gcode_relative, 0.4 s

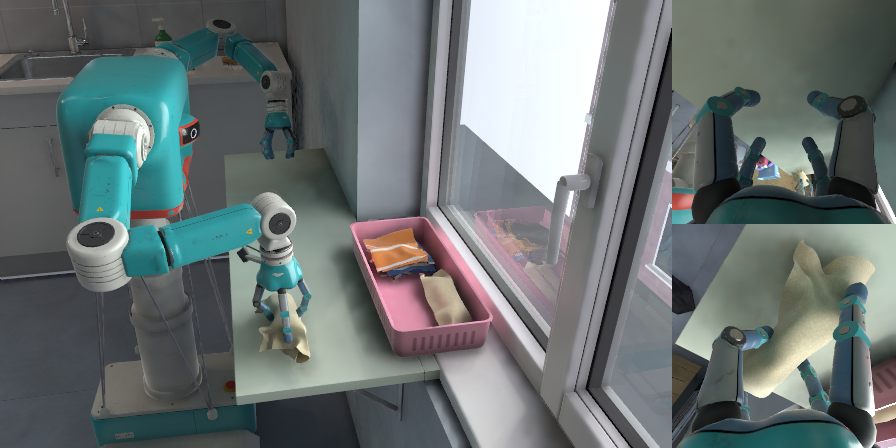R 333 -516 59, 5 0 -100, 100 4 5, 37, tips 0 -24 123, 81 0 120, 0 26 124, -78 0 121. L 371 246 89, -1 -35 -94, 85 49 -19, 69, tips 0 41 123, 42 0 123, 0 -41 123, -41 0 123. Base. Camera 305 -1492 768, 12 88 -47, 99 -14 -1

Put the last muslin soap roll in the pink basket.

T1 G91 G1 X0.3 Y-0.4 Z11.4 A0.0 B0.0 C0.0 S22.3
T2 G91 G1 X0.0 Y0.0 Z0.0 A0.0 B0.0 C0.0 S69.6
